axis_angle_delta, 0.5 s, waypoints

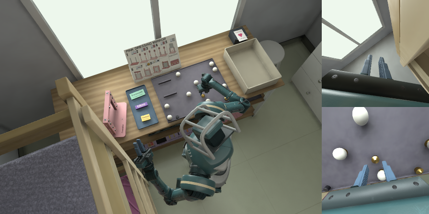R 105 -530 75, -1 0 -100, -84 -55 1, 40. L 395 89 567, 44 -57 69, 24 82 53, 20. Base. Camera 124 388 1800, 15 -39 -91, -97 -23 -6

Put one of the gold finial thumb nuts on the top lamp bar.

right position: -0.2 0.0 -4.0; rotation: -0.63 -0.36 -0.69 0.4
left position: 0.0 0.1 0.0
base: 0.0 0.0 0.0
